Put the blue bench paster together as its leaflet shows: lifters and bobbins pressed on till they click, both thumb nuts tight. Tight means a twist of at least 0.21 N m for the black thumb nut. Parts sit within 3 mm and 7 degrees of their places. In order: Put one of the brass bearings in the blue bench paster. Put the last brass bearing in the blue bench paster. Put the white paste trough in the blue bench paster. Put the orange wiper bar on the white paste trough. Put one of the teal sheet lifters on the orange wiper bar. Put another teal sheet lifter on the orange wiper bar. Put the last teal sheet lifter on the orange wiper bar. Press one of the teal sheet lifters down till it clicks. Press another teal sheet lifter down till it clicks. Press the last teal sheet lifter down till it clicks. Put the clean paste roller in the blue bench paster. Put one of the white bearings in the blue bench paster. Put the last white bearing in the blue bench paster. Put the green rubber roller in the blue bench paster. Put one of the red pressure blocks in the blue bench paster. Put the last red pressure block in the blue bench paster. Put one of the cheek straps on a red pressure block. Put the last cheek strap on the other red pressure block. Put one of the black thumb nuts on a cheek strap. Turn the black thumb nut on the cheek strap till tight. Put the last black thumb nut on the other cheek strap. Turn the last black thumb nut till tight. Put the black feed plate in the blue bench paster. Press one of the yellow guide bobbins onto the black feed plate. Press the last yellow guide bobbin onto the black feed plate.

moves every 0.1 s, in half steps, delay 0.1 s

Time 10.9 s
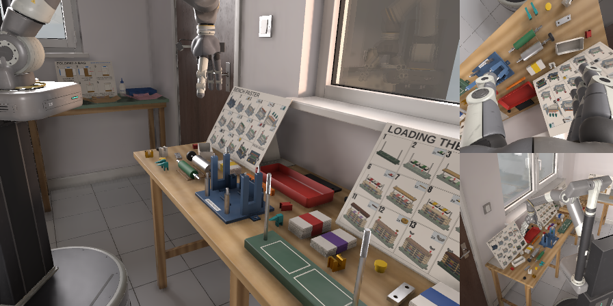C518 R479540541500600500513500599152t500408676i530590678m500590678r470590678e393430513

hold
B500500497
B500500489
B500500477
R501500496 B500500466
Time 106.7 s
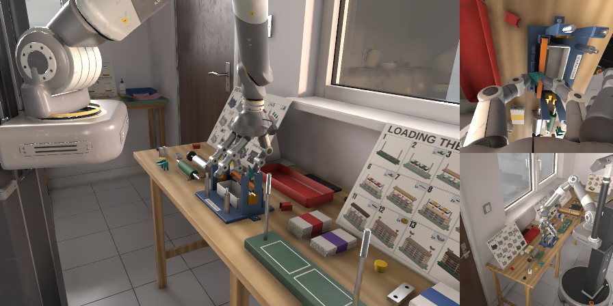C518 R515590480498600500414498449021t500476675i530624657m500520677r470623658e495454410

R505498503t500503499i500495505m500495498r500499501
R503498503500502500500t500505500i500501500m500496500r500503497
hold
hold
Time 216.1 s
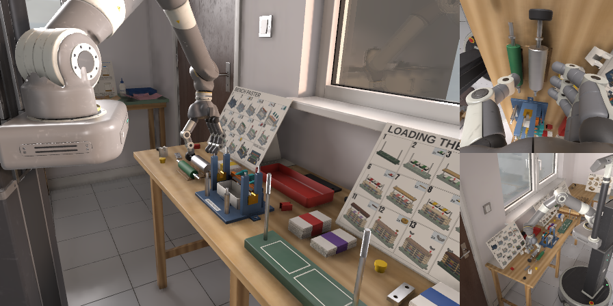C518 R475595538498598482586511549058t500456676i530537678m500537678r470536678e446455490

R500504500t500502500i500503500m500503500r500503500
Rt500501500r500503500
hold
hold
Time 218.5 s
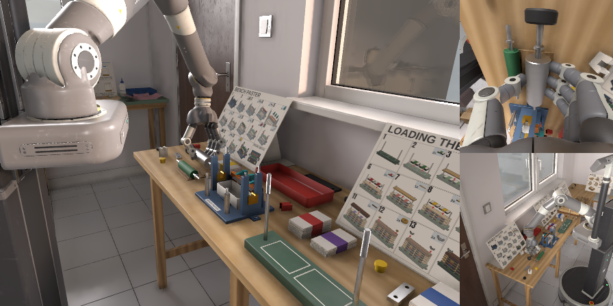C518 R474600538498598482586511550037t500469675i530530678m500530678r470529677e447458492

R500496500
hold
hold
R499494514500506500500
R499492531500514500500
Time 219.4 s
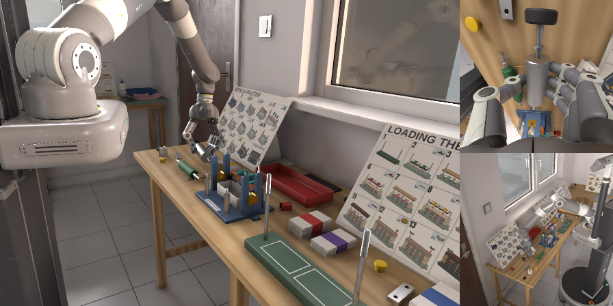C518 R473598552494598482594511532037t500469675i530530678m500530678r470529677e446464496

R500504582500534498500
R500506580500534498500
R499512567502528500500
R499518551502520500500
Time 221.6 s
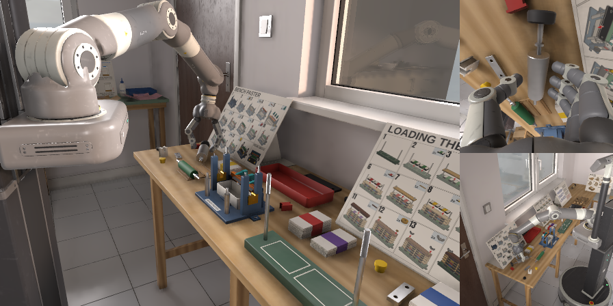C518 R473602575490598485599510500054t500460676i530538678m500537678r470537678e446487506

R500450500
R500466500
R500478500498500502500
R500490498
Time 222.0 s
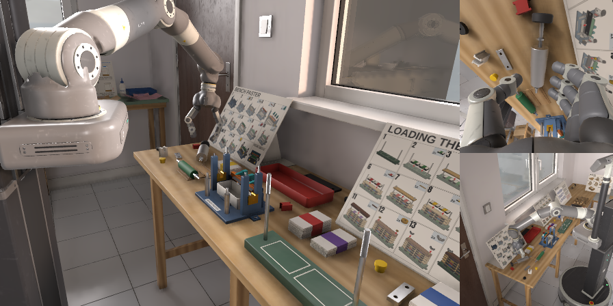C518 R473591575490598486599510500055t500460676i530538678m500538678r470538678e445480504

R500498498
hold
hold
Rt500497502i500505501m500503501r500505502
Rt500485505i500520502m500515504r500523503
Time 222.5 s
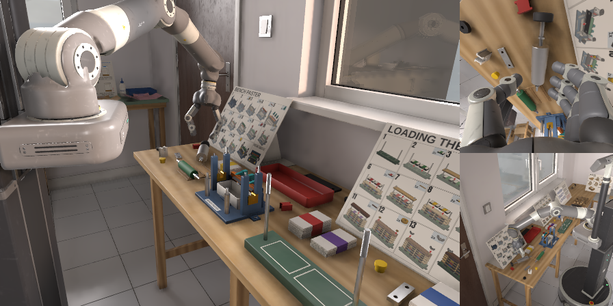C518 R473589575489598485599511499056t500459676i530539678m500538678r470538678e445480504

Rt500466505i500554498m500530504r500547501
Rt500454500i500571485m500543500r500575482
Rt500461496i500563477m500538496r500563477
Ri500537480
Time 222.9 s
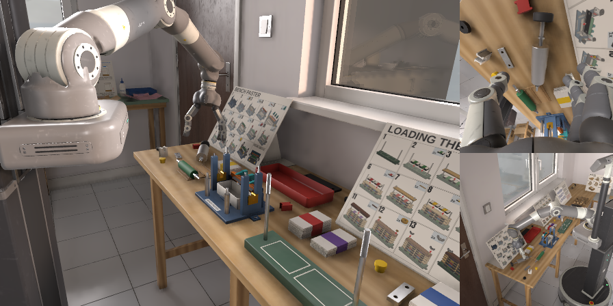C518 R473589575489598485599511499127t500424681i530598674m500574682r470599674e445480504

Rt500489496i500517488r500514489
Rr500506495
hold
R500496500500498500500
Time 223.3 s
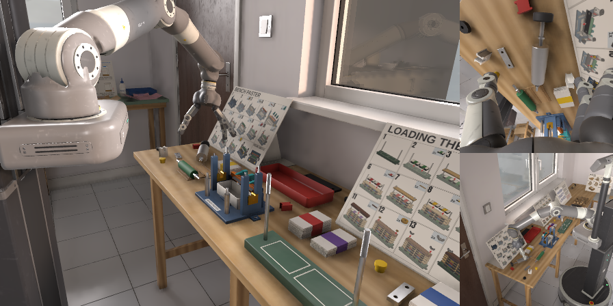C518 R473589575489598485599511500152t500408676i530624658m500590678r470624657e445480504

R500494500500496500500
R500494500502492498500i500501499
R500496500502486498500
R498496500502482498500
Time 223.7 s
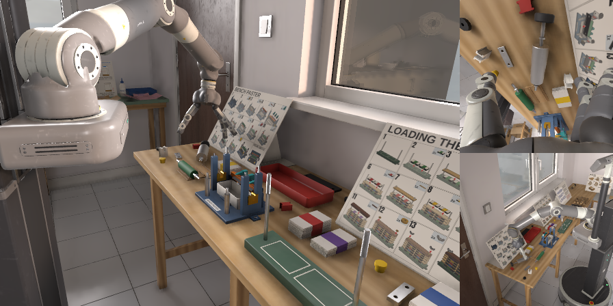C518 R473588575491598485599510505152t500407676i530624658m500590678r470624657e444479503

R498498500502482498500
R500498500501482496500
R500500500501482496500
R498500500502478498500
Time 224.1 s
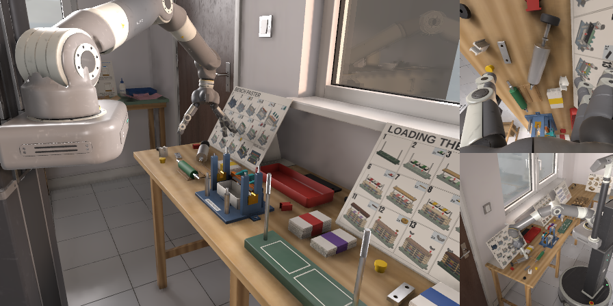C518 R473588576495599485598508521152t500407676i530623658m500590678r470624657e443477503

R498500500502474498500
R500498500503474497500
R498498500503472495500
R498498498503472497500
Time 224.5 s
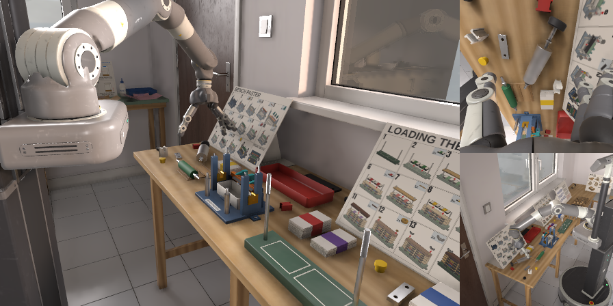C518 R473588576501599487591505541152t500407676i530623658m500590678r470624657e442474502

R500498498503472497500
R502500500505472497500
R498500500503472497500
R498498498503472497500
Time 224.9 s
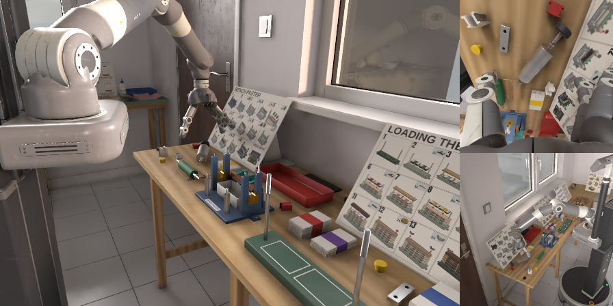C518 R473588576506599490580502560152t500407676i530623658m500590678r470624657e441471501

R498498500503472497500
R500498500503472497500
R500500500503472497500
R500500498505472497500
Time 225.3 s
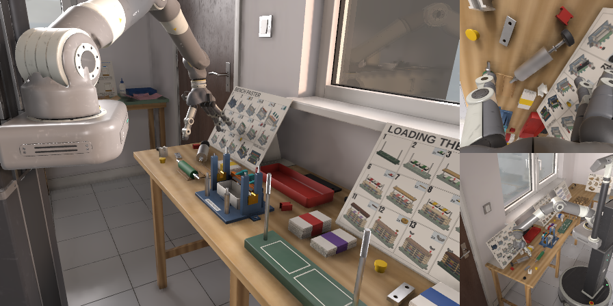C518 R473588576509599493567499575152t500407676i530623658m500590678r470624657e441468500

R500500498505472497500
R498500500503474497500
R498500500503474497500
R500498500504472499500
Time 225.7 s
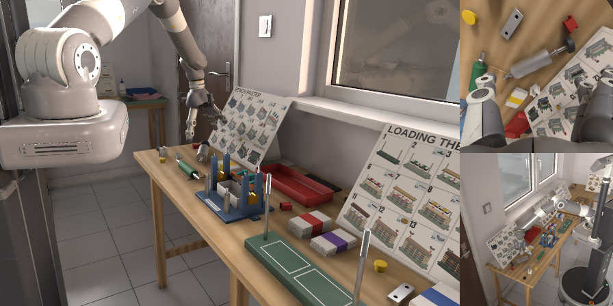C518 R473588576513599499549495587152t500407676i530623658m500590678r470624657e441465498

R500498498504472499500
R500500498504472499500
R500500500504472499500
R500500498504472499500
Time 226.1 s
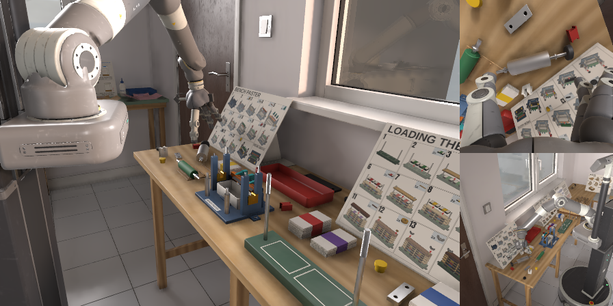C518 R473588576513599505528492596152t500407676i530623658m500590678r470624657e443462496

R502500498504472499500
R500498500504472499500
R500498498504472499500
R500500498504472501500
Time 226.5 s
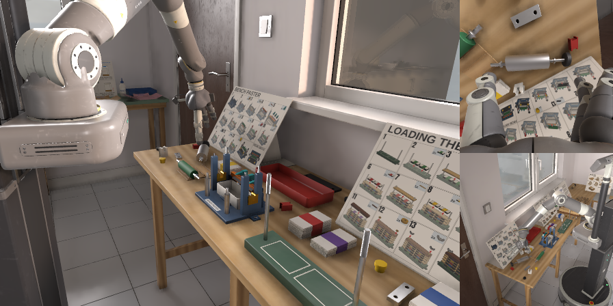C518 R473588576513599511506488599152t500407676i530623658m500590678r470624657e445459493

R500500498504472501500
R502500500504472501500
R500500500504472501500
R500500498502480500500
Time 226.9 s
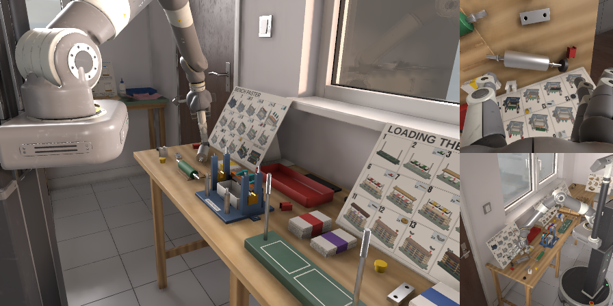C518 R473588576509598516484485598152t500407676i530623658m500590678r470624657e450457490

R502498498502490500500
R500498500
hold
hold
R500500500502488500500
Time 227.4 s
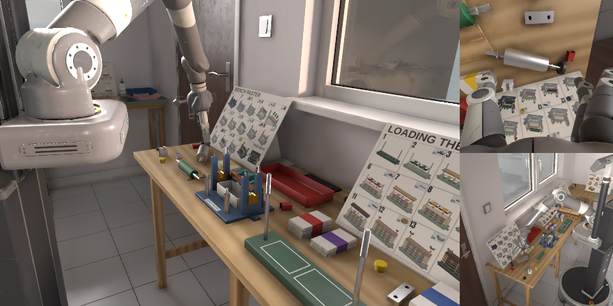C518 R473588576508598518477484596152t500407676i530623658m500590678r470624657e453457488

R500500498502476500500
R502500498504472501500
R502500500503472503500
R502500498503472503500
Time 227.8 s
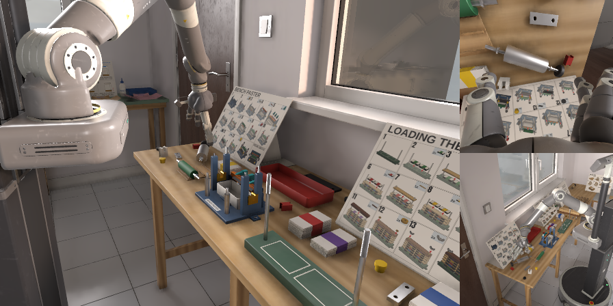C518 R473588576504598521460482590152t500407676i530623658m500590678r470624657e459458486

R502500498503472503500
R500500498503472503500
R502500500503472503500
R502500500503472503500
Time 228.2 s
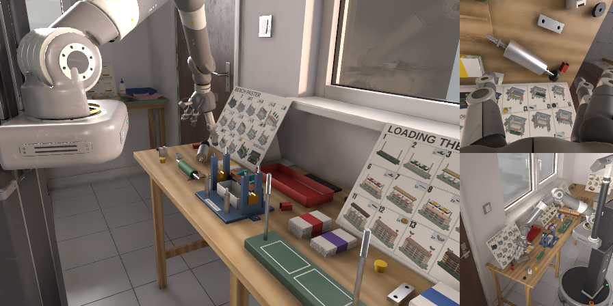C518 R473588576498597524444480580152t500407676i530623658m500590678r470624657e464459483

R502500500503472503500
R500500500503472505500
R500500500503472505500
R502500500505472503500
